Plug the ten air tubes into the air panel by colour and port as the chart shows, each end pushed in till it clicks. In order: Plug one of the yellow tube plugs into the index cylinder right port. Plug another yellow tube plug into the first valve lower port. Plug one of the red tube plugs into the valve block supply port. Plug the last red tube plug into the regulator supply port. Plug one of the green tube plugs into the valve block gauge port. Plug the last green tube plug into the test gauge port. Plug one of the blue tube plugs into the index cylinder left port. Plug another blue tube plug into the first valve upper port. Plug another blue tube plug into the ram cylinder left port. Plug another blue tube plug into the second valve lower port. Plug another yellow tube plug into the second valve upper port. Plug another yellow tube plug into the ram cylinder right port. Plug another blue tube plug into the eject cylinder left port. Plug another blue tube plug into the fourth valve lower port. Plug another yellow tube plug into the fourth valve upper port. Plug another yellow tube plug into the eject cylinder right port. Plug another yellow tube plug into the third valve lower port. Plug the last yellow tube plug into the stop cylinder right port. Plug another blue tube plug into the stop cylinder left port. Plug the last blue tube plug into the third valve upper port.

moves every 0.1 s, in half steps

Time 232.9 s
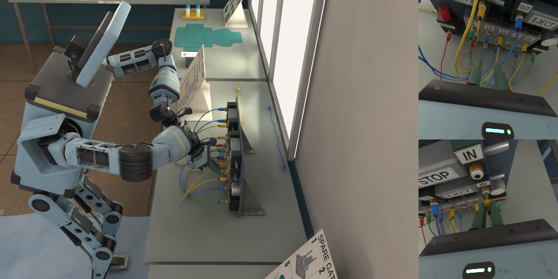C538 R513755535564577500501500400012e448687469 L490756580565576501501500400026e454683650

R512500500
R514500500
R516500500
hold
hold
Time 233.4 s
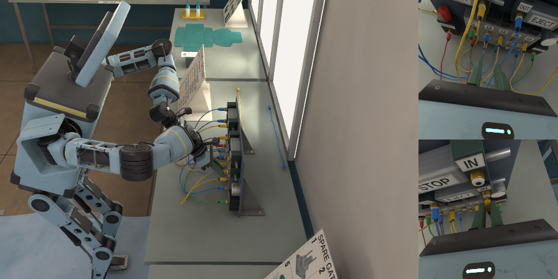C538 R516755535563577500501500400012e449687470 L490756580565576501501500400026e454683650

hold
hold
R518498498500500496500e502496506
R526496496
R532494494500500494500
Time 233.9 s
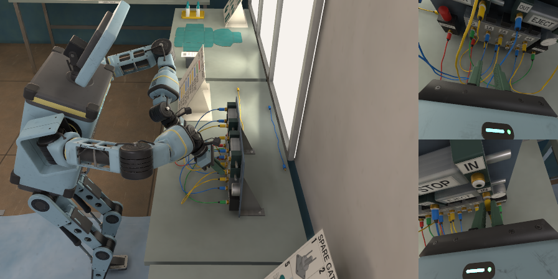C538 R516755535563578500501500400012e449687470 L490756580565576501501500400026e454683650

R538494494
R542492492500502490500
R538492492
R540492492
R536492492
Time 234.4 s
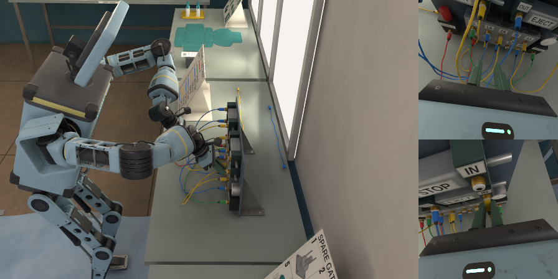C538 R517755535563578501501500400012e449687471 L489756580565576501501500400026e453683650

R520496494500502492500
R504500498500502496500
R500500500
hold
hold
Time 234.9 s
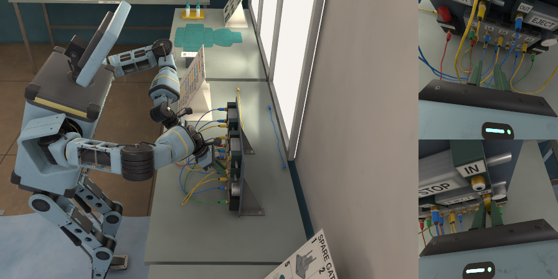C538 R517755535564577501501500400012e449688470 L490756580565576501501500400026e454683650

hold
R500500500500500500514
hold
hold
hold
L500498500
